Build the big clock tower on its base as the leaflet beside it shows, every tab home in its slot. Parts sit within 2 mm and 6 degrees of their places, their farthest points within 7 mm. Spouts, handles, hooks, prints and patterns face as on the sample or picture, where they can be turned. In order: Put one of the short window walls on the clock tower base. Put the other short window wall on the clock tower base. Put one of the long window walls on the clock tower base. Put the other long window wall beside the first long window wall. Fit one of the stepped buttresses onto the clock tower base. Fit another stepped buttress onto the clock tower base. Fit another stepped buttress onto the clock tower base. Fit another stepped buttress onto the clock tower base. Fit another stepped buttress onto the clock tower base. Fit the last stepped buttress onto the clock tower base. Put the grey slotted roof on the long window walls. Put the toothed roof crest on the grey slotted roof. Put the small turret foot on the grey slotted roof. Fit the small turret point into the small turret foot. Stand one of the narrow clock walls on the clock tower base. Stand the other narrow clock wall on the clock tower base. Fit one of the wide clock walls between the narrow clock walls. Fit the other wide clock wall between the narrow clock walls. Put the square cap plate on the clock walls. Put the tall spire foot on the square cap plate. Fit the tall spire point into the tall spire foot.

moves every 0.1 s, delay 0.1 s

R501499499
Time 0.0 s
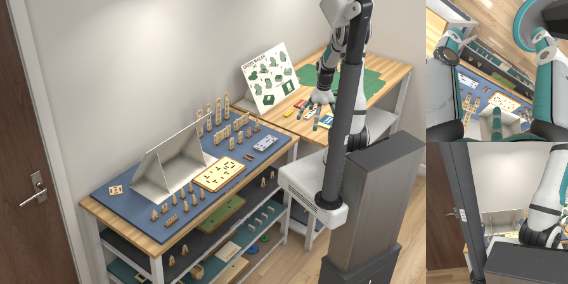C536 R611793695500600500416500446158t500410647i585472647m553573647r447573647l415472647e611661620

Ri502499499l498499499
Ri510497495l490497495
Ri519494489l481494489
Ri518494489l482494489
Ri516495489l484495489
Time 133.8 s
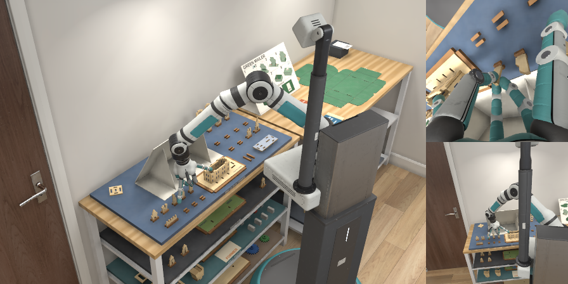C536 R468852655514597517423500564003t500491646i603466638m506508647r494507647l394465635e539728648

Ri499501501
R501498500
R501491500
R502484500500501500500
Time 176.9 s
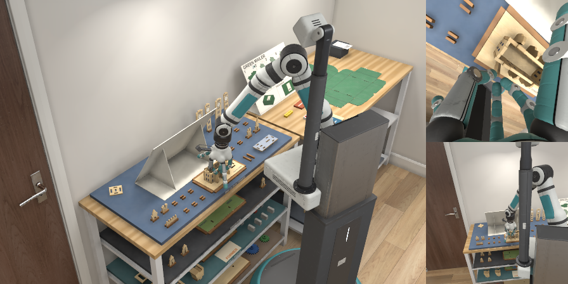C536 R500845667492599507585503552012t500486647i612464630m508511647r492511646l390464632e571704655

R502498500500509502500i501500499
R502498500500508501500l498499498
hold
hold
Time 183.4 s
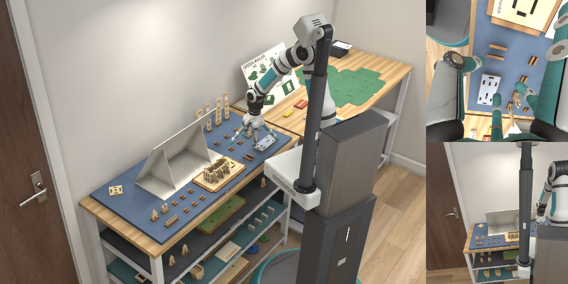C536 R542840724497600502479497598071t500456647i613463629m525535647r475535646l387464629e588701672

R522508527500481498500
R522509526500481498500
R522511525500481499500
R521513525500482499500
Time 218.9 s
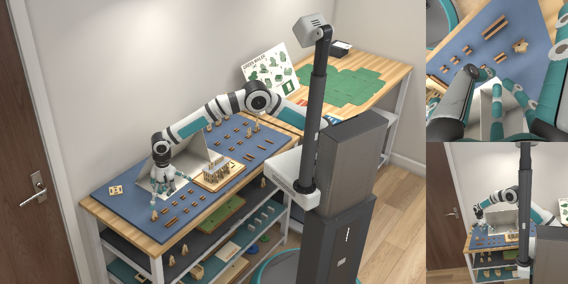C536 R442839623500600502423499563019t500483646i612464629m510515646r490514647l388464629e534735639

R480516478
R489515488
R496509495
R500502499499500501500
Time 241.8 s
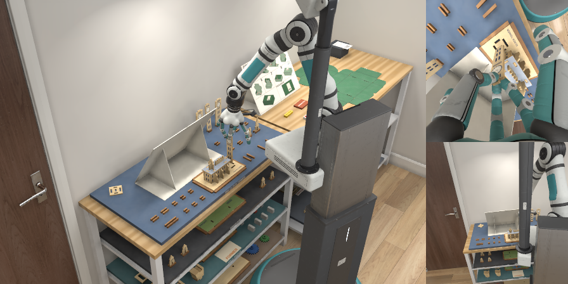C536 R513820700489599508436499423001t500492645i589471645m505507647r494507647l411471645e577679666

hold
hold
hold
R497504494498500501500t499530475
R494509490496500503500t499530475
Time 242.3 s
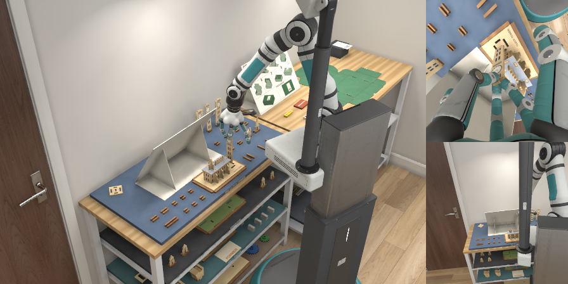C536 R513820700489599508436499423001t500492645i589471645m505507647r494507647l411471645e577679666

R496507493496500503500t499530475
R500501498t499530475
Rt499530475m479472470
Rt499530475
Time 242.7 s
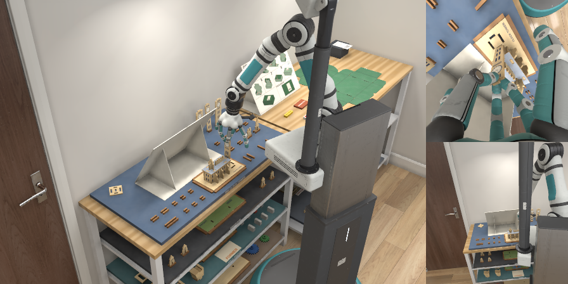C536 R510823697487599503436494424001t500492645i589471645m505507647r494507647l411471645e575680667

Rt499530475
Rt498530475
Rt498530475
Rt498530475
Rt498530475r518479480
Rt498530475
R501500499t498530475
R501504499t498530475
R501507500t498530475
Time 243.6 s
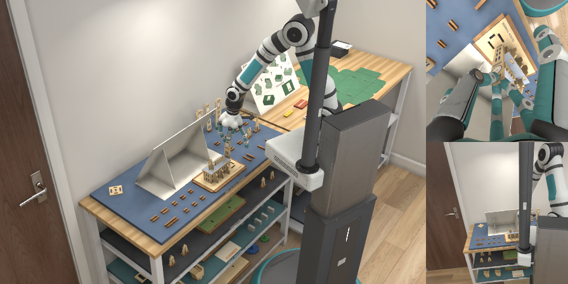C536 R510823697486599503436494423001t500492645i589471645m505507647r494507647l411471645e575680667

R501504500t498530475
Rt498530475
Rt498530475
Rt498530475m479471469
R502501500t498530475
Rt498530475
Rt498530475
R502506499t498530475
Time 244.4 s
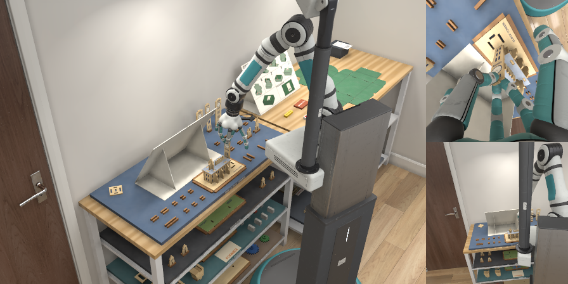C536 R510824697486599503436494423001t500492645i589471645m505507647r494507647l411471645e573680668

R502511499t498530475
R502509500t498530475
Rt498529475
Rt500530475m481474475r519475475
hold
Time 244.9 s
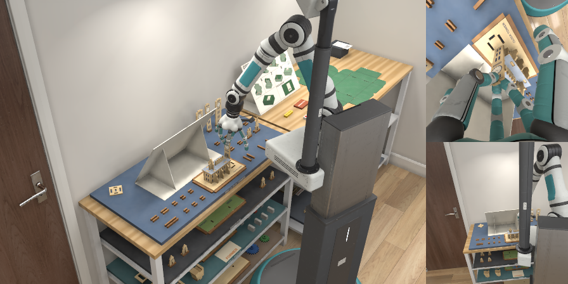C536 R510826697486599503436494423001t500492645i589471645m505507647r494507647l411471645e572681669

hold
R502502499
R502500499t500523482m485479482r515480482
Rt500509495m494492495r505493495
Rt500499500m500500499r500501500
Rm500500499
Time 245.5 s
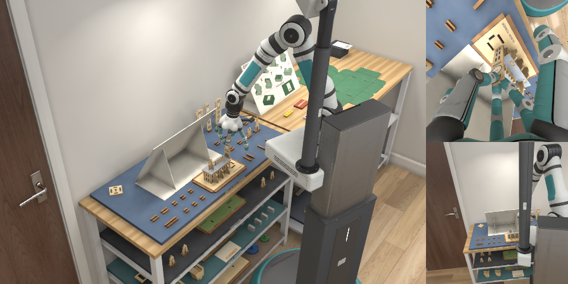C536 R510826697486599503436494423003t500491645i589471645m505507647r494508647l411471645e572681668

Rt500500499m500500499r500500499
Rt500500499m500500499r500500499
Rt500497499i503499499m501502499r499502499l497499499
R501499500t500496500m502502500
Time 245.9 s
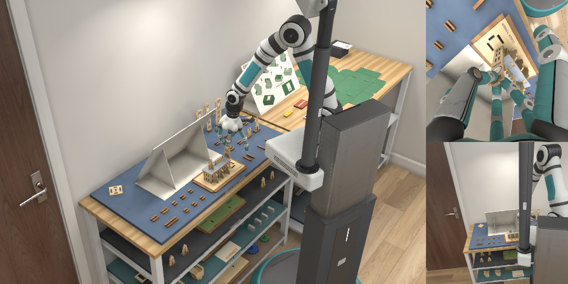C536 R510826697486599503436494423007t500489645i589471645m507509647r492509647l411471645e572681669

Rm501502500r499502500
Ri509497495m501502500r499502500l491497495
Rt500500501i514495491l486495491
Ri515495490m501501500l485495490
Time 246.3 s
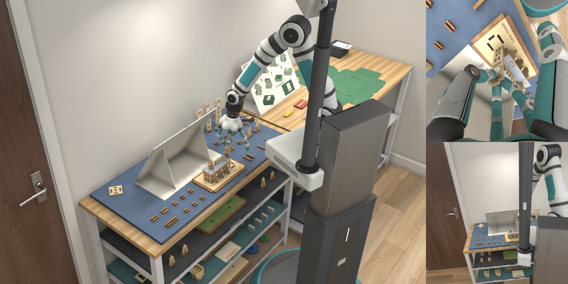C536 R510826697486599503436494423013t500485645i596469642m508511647r491511647l404469642e572681669

Rt500500501i511496492l487496491
Ri508497493l492497493
Ri505498495l495498496
Rt500498500m501502500r499502500
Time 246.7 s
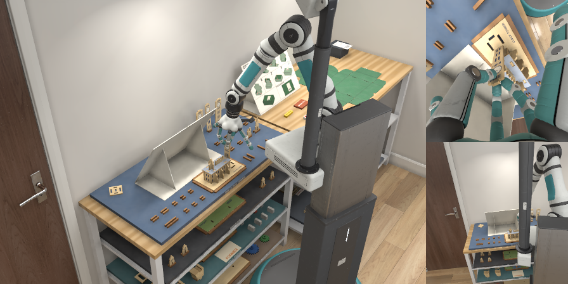C536 R510826697486599503436494423014t500485646i610464632m509512647r491512647l390464631e572681669

R502494500t500497500m502503500
R502489500i501500499r499502500l499500499
R502484500
R502479500500501500500
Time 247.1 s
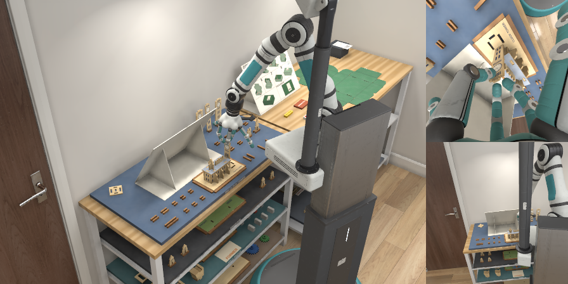C536 R511823697486599503436494424019t500483646i612463629m510514647r490514647l388463629e574680668

R508475505499506500500
R515473511498512499500
R522476519498515499500
R527481526497517498500
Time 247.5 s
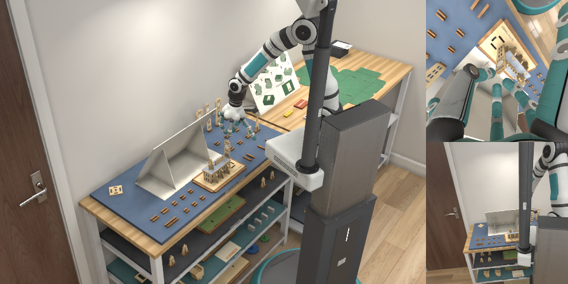C536 R515812701487599503427493432020t500482646i612463629m511515647r490514647l387463629e582677664

R526485533497518498500
R521488538498518498500
R514491541498518498500
R508494542498518498500
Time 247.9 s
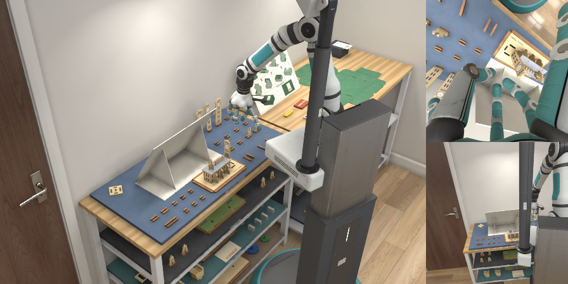C536 R525806716491600502411492455020t500482646i612463629m511515647r490514647l387463629e589675666

R500495543498518498500
R494495543498518498500
R488496542499518498500
R483498541499518498500
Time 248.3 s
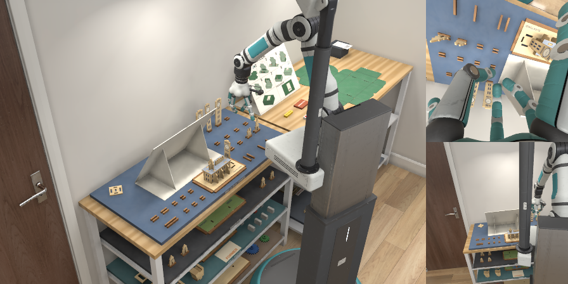C536 R523804735494600500402494482020t500482646i612463629m511515647r490514647l387463629e584679675

R480499538499518499500
R478500537499518499500
R476501535500517498500
R474502534500517498500
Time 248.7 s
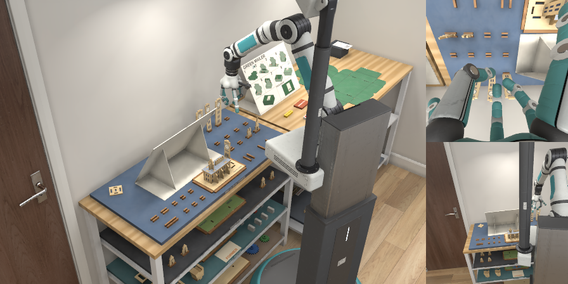C536 R513804752497600499401497510020t500482646i612463629m511515647r490514647l387463629e574686687

R472504533499518499500
R471506532499518499500
R471509530500518498500
R471511529500518498500
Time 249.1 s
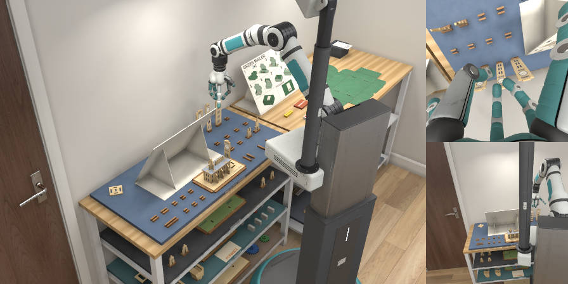C536 R500807767500600498407501537020t500482646i612464629m511515647r490514647l387463629e564699698

R473516527500518499500
R476521523501517499500
R484522514501513499500
R493519506500508500500
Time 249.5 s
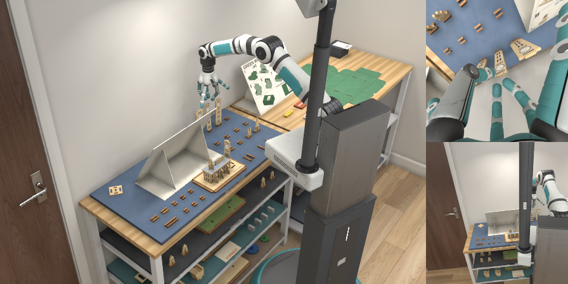C536 R488816778503600497420504560020t500482646i612464629m511515647r490514647l387463629e554718708

R499510501500504500500
hold
R501499499
hold
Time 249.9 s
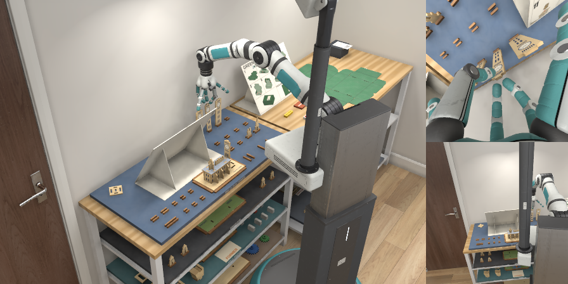C536 R487820779503600497424504564020t500482646i612464629m511515647r490514647l387463629e551724710

hold
R499499503499500499500
R497501505498500497500
R498511503
R500519500499500499500
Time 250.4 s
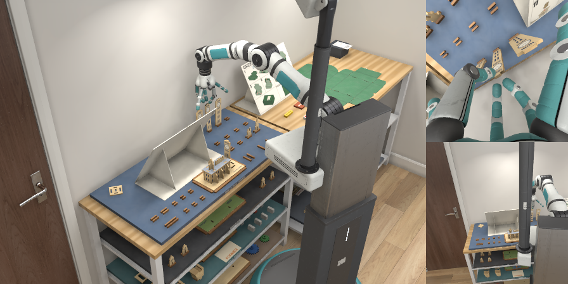C536 R486820780506600496424507564020t500482646i612464629m511515647r490514647l387463629e550728711

R502513500
hold
hold
Rt500501500m499498500r501498500
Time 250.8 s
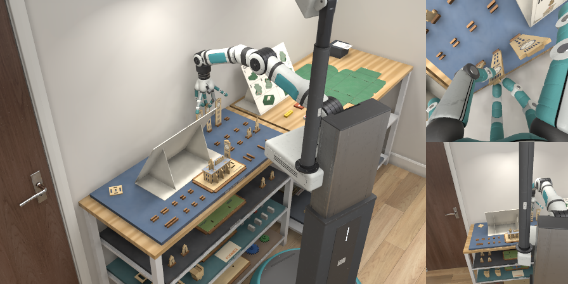C536 R485826780507600495424509564020t500482646i612464629m511515647r490514647l387463629e549733713

Rt500505500m497496500r503496500
Rm497496500r503496500
Rt500505500m496495499r503495499
R502499499t500505500m496495499r503495499
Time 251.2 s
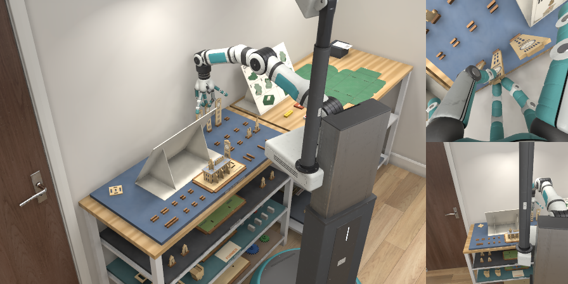C536 R485826780507600495424508564013t500486646i612464629m509512647r492511647l387463629e549733713

Rt500505500m497496500r503496500
Rt500499500m497496500r501500500
Rt500506497m496495497r504495497l501500501
Rt500519487i499500502m489486488r511486488l505502504
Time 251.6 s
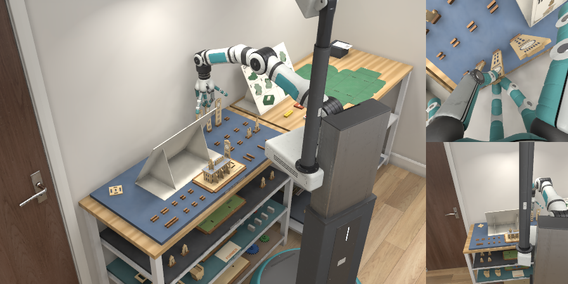C536 R485826780506600495424508564006t500489647i612464629m507509648r493509648l387463629e549732712

Rt500530476i497501503m484478478r517478479l506502505
Rt500532473i494502505m482476476r519476476l506502505
Ri494502505l506502505
Ri494502505l506502505
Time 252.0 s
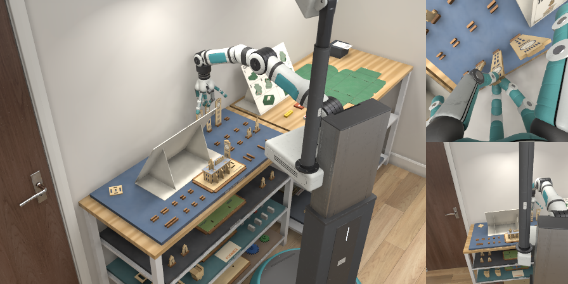C536 R485826780507600495424508564002t500492645i609464632m505507646r494507646l392465633e549732713

Ri494502505l506502504
Ri494502504l506502504
R501497499i494502504l506502504
R501491499t500530475i494502504l507502504
